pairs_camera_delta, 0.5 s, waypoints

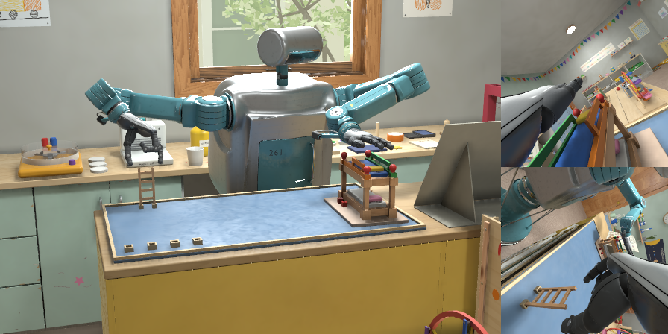R -295 -18 1957, 13 97 -19, 97 -8 25, 46, tips 15 5 125, 15 89 125, 6 43 75. L 313 5 1883, 14 92 -36, -41 38 83, 30, tips 55 -104 75, 27 -143 97, 5 -153 102. Base. Camera 591, -1 -97 -24

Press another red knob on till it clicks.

R: position x=+1 y=+0 z=+0 rotation rx=+0.2 ry=+0.0 rz=+0.2 grip=-10 thumb thumb_x=+0 thumb_y=+6 thumb_z=+0 index index_x=+0 index_y=-7 index_z=+0 middle middle_x=+0 middle_y=+0 middle_z=-1 | L: position x=+23 y=+15 z=+10 rotation rx=-0.2 ry=+12.8 rz=+3.1 grip=-1 thumb thumb_x=+0 thumb_y=+0 thumb_z=+0 index index_x=+0 index_y=+0 index_z=+1 middle middle_x=+0 middle_y=+0 middle_z=-1 | base forward=+0 left=+0 turn_left=+0.0
